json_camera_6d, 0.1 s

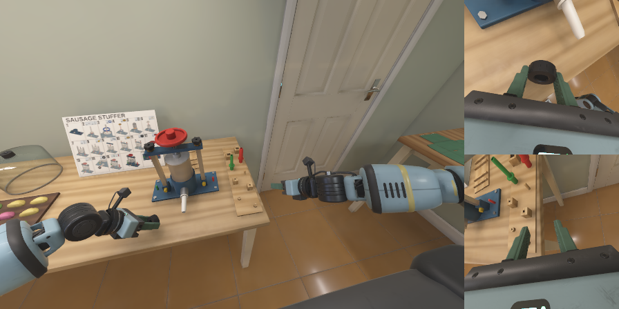R 188 123 618, -42 14 90, 91 -1 42, 44. L -290 245 556, 41 38 83, 84 20 -51, 44. Base. Head -12 40. Camera 1364, 0 -77 -64
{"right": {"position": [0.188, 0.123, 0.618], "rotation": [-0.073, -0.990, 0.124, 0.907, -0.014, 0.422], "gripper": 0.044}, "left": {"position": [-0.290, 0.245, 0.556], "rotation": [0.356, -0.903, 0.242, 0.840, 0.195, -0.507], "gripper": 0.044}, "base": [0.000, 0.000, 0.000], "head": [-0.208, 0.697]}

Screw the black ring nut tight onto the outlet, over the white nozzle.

{"right": {"position": [0.188, 0.123, 0.619], "rotation": [-0.073, -0.990, 0.124, 0.907, -0.014, 0.421], "gripper": 0.044}, "left": {"position": [-0.269, 0.250, 0.548], "rotation": [0.115, -0.972, 0.202, 0.877, 0.004, -0.480], "gripper": 0.037}, "base": [0.000, 0.000, 0.000], "head": [-0.210, 0.696]}
